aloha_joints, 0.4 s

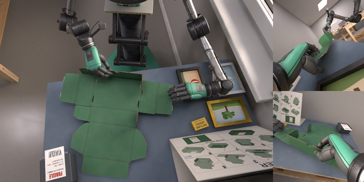R joints 31 24 -24 124 33 -79 47, 501 -43 942, 6 50 -87, 99 6 10, 0, tips 18 38 122, 21 50 124, 8 49 124, -12 46 120, -27 49 110. L joints 45 32 -5 51 111 -97 -90, 555 269 876, 12 -70 -70, -12 69 -71, 56, tips 15 -12 124, 21 -82 126, 4 -82 125, -12 -82 122, -28 -84 110. Torso joints 225. Base. Camera 881 112 1626, -40 -3 -92, -8 100 0
[0.785, 0.565, -0.081, 0.898, 1.940, -1.689, -1.571, 0.58, 0.015, -0.012, 0.124, 0.021, -0.082, 0.126, 0.004, -0.082, 0.125, -0.012, -0.082, 0.122, -0.028, -0.084, 0.110, 0.537, 0.418, -0.411, 2.168, 0.567, -1.381, 0.814, 0.00, 0.018, 0.038, 0.122, 0.021, 0.050, 0.124, 0.008, 0.049, 0.124, -0.012, 0.046, 0.120, -0.027, 0.049, 0.110, 0.225, 0.000, 0.000, 0.000]

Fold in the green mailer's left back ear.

[0.699, 0.537, -0.109, 1.071, 1.956, -1.577, -1.504, 0.59, 0.015, -0.011, 0.124, 0.021, -0.083, 0.126, 0.004, -0.083, 0.125, -0.012, -0.082, 0.122, -0.028, -0.084, 0.110, 0.512, 0.425, -0.414, 2.168, 0.558, -1.358, 0.809, 0.00, 0.021, 0.075, 0.100, 0.019, 0.028, 0.112, 0.005, 0.038, 0.118, -0.011, 0.043, 0.119, -0.027, 0.048, 0.110, 0.225, 0.000, 0.000, 0.000]
